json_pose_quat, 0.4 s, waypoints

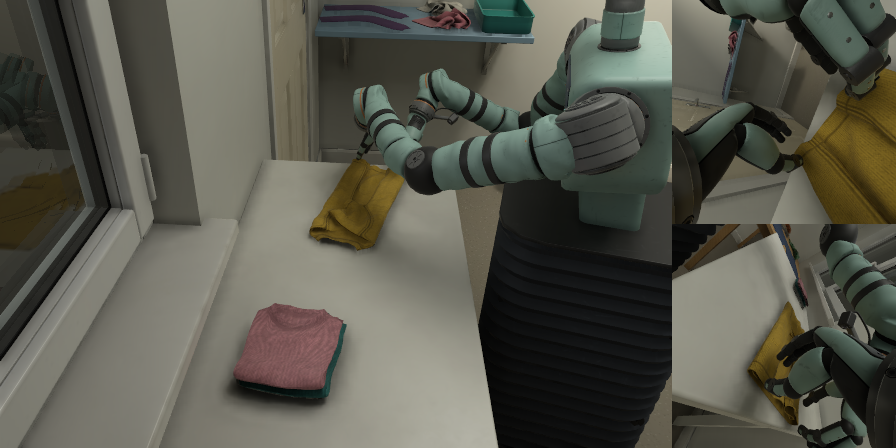R 440 -149 843, 31 16 -94, 3 98 18, 30, tips 13 18 104, 18 61 105, 3 61 105. L 544 -156 843, 31 3 -95, 2 100 4, 30, tips 12 -18 105, 18 -60 105, 3 -61 105. Base. Camera 200 1105 1542, 25 -78 -58, -95 -32 1
{"right": {"position": [0.440, -0.149, 0.843], "rotation": [0.157, 0.027, 0.983, 0.088], "gripper": 0.030, "thumb": [0.013, 0.018, 0.104], "index": [0.018, 0.061, 0.105], "middle": [0.003, 0.061, 0.105]}, "left": {"position": [0.544, -0.156, 0.843], "rotation": [0.157, 0.011, 0.987, 0.017], "gripper": 0.030, "thumb": [0.012, -0.018, 0.105], "index": [0.018, -0.060, 0.105], "middle": [0.003, -0.061, 0.105]}, "base": [0.000, 0.000, 0.000]}

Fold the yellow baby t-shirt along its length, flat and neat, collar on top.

{"right": {"position": [0.440, -0.150, 0.815], "index": [0.018, 0.060, 0.105]}, "left": {"position": [0.546, -0.152, 0.816], "rotation": [0.157, 0.015, 0.987, 0.017], "thumb": [0.013, -0.019, 0.105]}}
